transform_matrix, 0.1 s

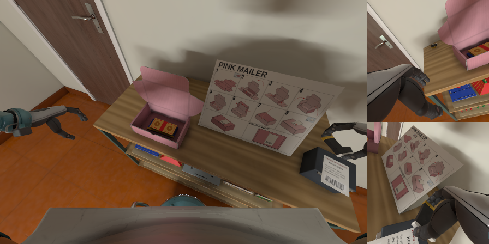R 335 -524 897, -4 16 -99, 99 16 -1, 65, tips 16 7 124, 21 87 125, 4 88 125. L 416 412 881, -2 -21 -98, -100 9 0, 68, tips 15 -5 124, 21 -89 125, 4 -89 125. Base. Head 0 56. Camera 159 0 1299, 56 0 -83, 0 -100 0
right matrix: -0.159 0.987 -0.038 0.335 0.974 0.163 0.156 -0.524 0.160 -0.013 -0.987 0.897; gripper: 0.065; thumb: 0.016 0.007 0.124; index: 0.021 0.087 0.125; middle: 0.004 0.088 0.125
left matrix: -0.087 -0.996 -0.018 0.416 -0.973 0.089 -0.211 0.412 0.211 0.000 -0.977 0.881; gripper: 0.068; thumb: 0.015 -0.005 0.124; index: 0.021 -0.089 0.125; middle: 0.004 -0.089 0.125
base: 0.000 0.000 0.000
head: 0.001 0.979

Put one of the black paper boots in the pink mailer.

right matrix: -0.209 0.976 -0.066 0.320 0.941 0.219 0.256 -0.470 0.265 -0.009 -0.964 0.905; gripper: 0.051; thumb: 0.016 0.025 0.123; index: 0.021 0.078 0.125; middle: 0.004 0.081 0.124
left matrix: -0.088 -0.996 -0.018 0.416 -0.973 0.090 -0.211 0.412 0.211 -0.001 -0.977 0.881; index: 0.021 -0.088 0.125; middle: 0.004 -0.088 0.125
head: 0.002 0.977
